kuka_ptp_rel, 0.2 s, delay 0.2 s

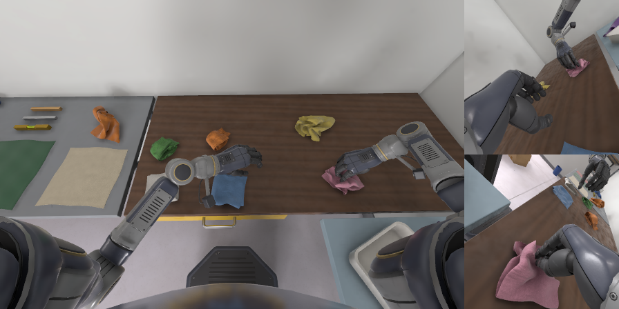R joints 68 64 -91 46 108 -95 -123, 407 -412 831, -2 10 -100, -19 98 10, 0, tips 13 44 124, 22 51 126, 2 50 125, -12 47 122, -27 49 109. L joints 70 19 -102 104 67 -43 -51, 396 -65 921, 21 -52 -83, -31 77 -56, 36, tips 15 -22 124, 21 -72 125, 4 -72 125, -12 -73 122, -28 -74 109. Torso joints 622. Base. Head 0 57. Camera 102 -2 1469, 54 0 -84, 0 -100 0

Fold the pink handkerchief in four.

R: GRIP(10.5)
R: SET_thumb({thumb_x -5.0, thumb_y -48.0, thumb_z 19.0})
R: SET_index({index_x 1.9, index_y 38.0, index_z 10.0})
R: SET_middle({middle_x -2.6, middle_y 27.2, middle_z 5.1})
R: SET_ring({ring_x -0.2, ring_y 19.5, ring_z 1.9})
R: SET_little({little_x -1.2, little_y 18.6, little_z 1.0})
